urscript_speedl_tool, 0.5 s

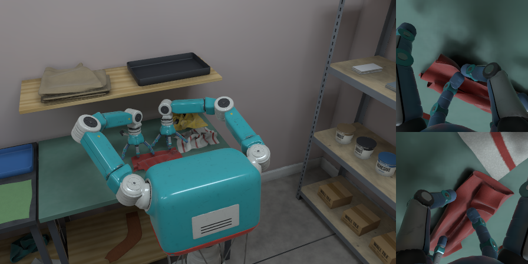R -149 1021 1416, 3 99 -16, 25 -16 -96, 25, tips 0 -20 123, 96 0 109, 0 18 124, -93 0 111. L -298 1025 1338, 4 99 -13, -25 14 96, 0, tips 0 8 121, 75 0 122, 0 -5 119, -75 0 122. Base. Camera 1858, 0 55 83, 100 0 0

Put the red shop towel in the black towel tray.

speedl(in_tool([0.000, 0.001, -0.003, 0.00, 0.00, 0.00]), a=5) # right
rq_move(195) # right
set_thumb([0.000, 0.000, 0.000]) # right
set_index([0.000, 0.000, 0.000]) # right
set_middle([0.000, 0.000, 0.000]) # right
set_ring([0.000, 0.000, 0.000]) # right
speedl(in_tool([-0.002, 0.000, -0.006, 0.00, 0.00, 0.00]), a=5) # left
rq_move(255) # left
set_thumb([0.000, 0.000, 0.000]) # left
set_index([0.000, 0.000, 0.000]) # left
set_middle([0.000, 0.000, 0.000]) # left
set_ring([0.000, 0.000, 0.000]) # left
set_base([0.000, 0.000, 0.000])
